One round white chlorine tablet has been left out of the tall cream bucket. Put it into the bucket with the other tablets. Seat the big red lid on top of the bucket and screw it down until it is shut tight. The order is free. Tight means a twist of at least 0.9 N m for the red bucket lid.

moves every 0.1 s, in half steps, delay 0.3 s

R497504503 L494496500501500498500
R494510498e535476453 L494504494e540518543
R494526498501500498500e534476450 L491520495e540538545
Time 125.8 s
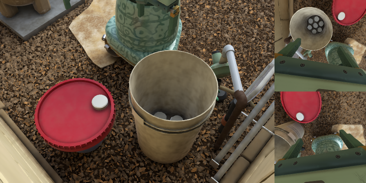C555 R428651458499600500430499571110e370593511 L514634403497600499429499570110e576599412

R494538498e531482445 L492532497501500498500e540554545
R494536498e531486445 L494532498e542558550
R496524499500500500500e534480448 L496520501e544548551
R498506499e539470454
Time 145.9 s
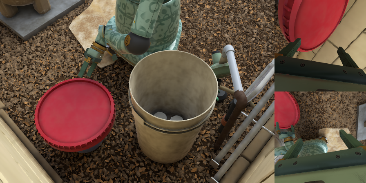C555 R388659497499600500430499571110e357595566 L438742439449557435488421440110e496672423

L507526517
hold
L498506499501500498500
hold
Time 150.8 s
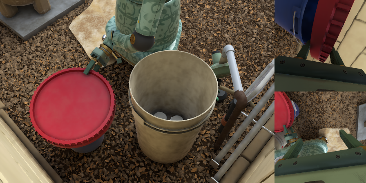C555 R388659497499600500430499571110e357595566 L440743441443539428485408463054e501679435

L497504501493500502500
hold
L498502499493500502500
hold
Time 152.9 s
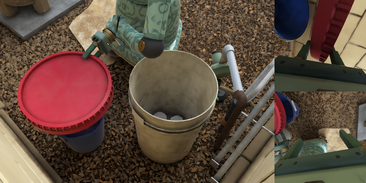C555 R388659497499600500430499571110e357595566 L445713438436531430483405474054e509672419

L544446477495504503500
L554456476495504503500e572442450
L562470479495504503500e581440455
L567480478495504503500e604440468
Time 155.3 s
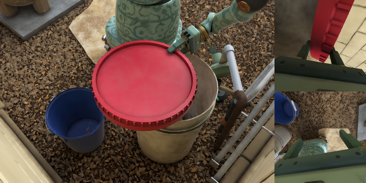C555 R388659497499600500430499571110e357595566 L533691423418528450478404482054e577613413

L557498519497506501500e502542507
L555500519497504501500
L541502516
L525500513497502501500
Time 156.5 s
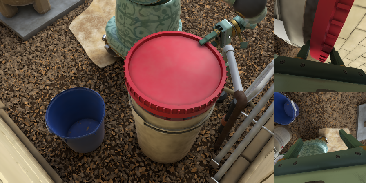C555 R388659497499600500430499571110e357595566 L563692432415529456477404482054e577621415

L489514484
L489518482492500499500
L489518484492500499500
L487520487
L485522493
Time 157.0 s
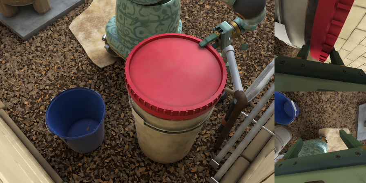C555 R388659497499600500430499571110e357595566 L563694430415529456477404483054e577622415

L487526496
L487538494
L485548493506500500500
R496504499 L489504494495502503500
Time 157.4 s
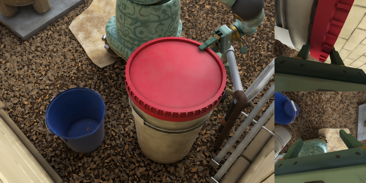C555 R387659497499600500430500571110e357595566 L563697430415527455476404488054e577625416

R496504501500500500500 L489504494494500504500
hold
R497500497
hold
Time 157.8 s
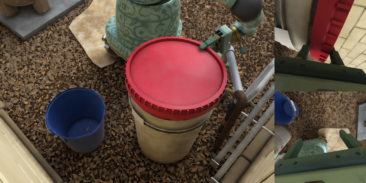C555 R387659498499600500430499572110e357596566 L564697430414524454478403491054e578627417

L487502496
L487500496
L485498495498500499500
L486492497501500498500
L485486499501500498500
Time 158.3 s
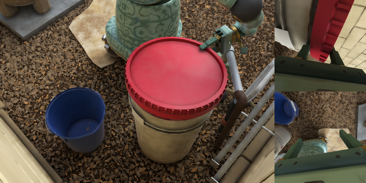C555 R387659498499600500430499571110e358596567 L564697429414524454478403490054e577627417

L483482501498500499500
L482484502498500499500
L485490501
hold
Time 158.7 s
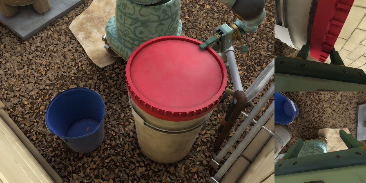C555 R387659498499600500430499571110e358596567 L564695430415529456476404484054e577624415

hold
hold
hold
L487496494
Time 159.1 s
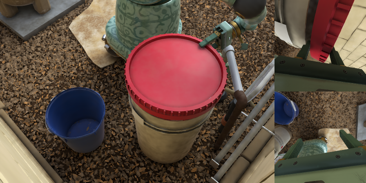C555 R387659498499600500430499571110e358596567 L563694431415530456475405483054e578621415

L485494493
L482492490496500501500
hold
L486496491491500501500
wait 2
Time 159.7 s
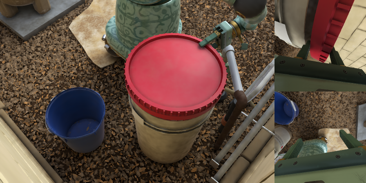C555 R387659498499600500430499571110e358596567 L563693431415531457475405481054e577620415

L487502494496500499500
L487508494499500497500
L490510492499498497500
L491508495496498499500
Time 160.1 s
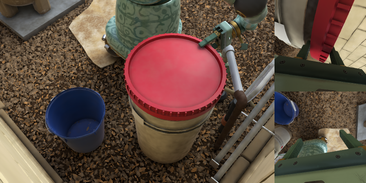C555 R387659498499600500430499571110e358596567 L563693430415531457475405482054e577620414

L492508497
L492508499
L492512499492500504500
L490516499492500506500
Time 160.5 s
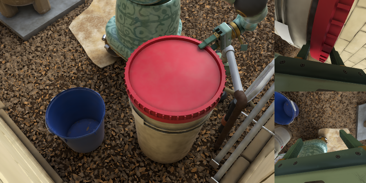C555 R387659498499600500430499571110e358596567 L563695430416535458472406479054e577619414

L488518498492500506500
L491520497494500506500
L489518496
L488514498494500504500
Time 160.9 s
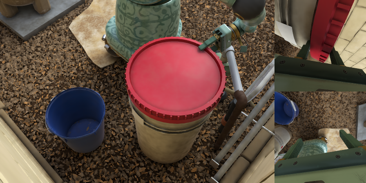C555 R387659498499600500430499571110e358596567 L563698431416533457473406481054e577624415

L489508496
hold
hold
hold
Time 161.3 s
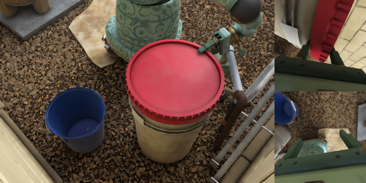C555 R387659498499600500430499571110e358596567 L564702431415530457475405482054e577629417

L487506496
L485516495
L485520493
L487518494
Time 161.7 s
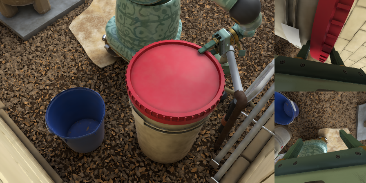C555 R387659498499600500430499571110e358596567 L564703431415530457475405482054e577629417

L487516496
L487512496
hold
L487500496
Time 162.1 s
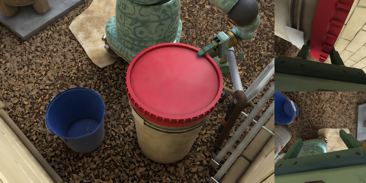C555 R387659498499600500430499571110e358596567 L564707431415530457475405483054e577632418

hold
hold
hold
hold
hold
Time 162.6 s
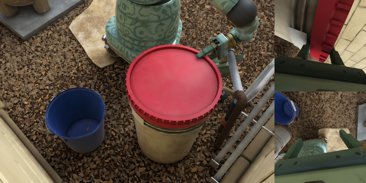C555 R387659498499600500430499571110e358596567 L563709431415530457475405483054e577634419

L490498499
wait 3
L487500496
L487504496500500500526
hold
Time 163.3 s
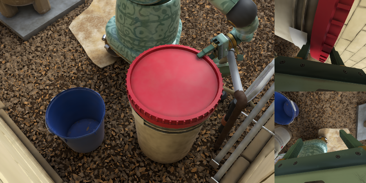C555 R387659498499600500430499571110e358596567 L564709431415530457475405483054e577634419

hold
hold
hold
hold
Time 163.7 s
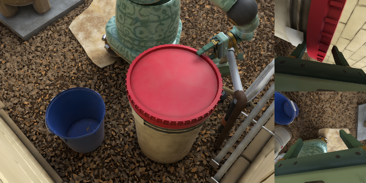C555 R387659498499600500430500571110e358596567 L563707431415529457475404485074e577633418

hold
hold
hold
hold
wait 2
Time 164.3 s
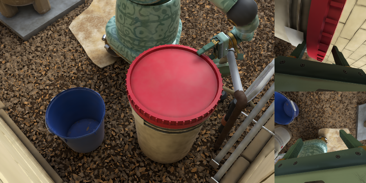C555 R387659498499600500430499571110e358596567 L563707431414528457476404485074e577633419

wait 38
L494520498
L511516506
L529508514
L539492517511498487500
L537478517515498475500
L518474510517500470500
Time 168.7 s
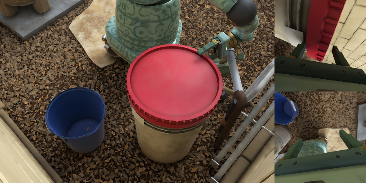C555 R387659498499600500430499572110e358596567 L564707431414526457478404486076e577634420

L504478501518500466500
L500482500519498468500
R497504497 L501484503522494474500
L501488503527488482500
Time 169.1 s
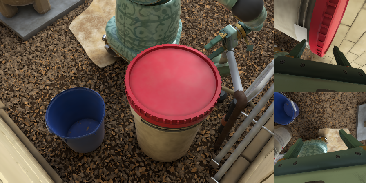C555 R387659497499600500430499571110e358596567 L572702435420544459463410476080e579627418

L500490500530482491500
L501492498531480496500
L500492500529478495500
L500492500529476495500
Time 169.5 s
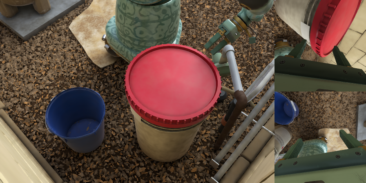C555 R387659498499600500430499571110e358596567 L573698435431563465451423458080e577612413

L499492497529476495500
L499492497527476494500
L501492498527474494500
L501492498525474494500
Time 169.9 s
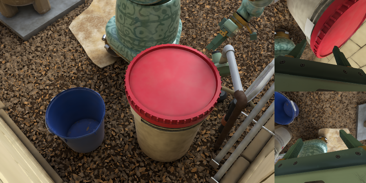C555 R387659498499600500430499571110e358596567 L574696435438572469458436435080e575603411

L499492497525474494500
L497492497523474493500
L499492496523472493500
L499492496523470493500
